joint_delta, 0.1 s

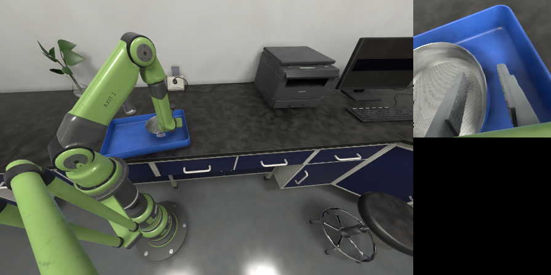R joints 6 49 133 -37 -60 -165, 405 108 855, 51 58 -64, 75 -66 0, 42. Camera 61 -429 1386, 52 43 -73, 64 -77 0

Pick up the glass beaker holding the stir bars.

R497478506489511513500
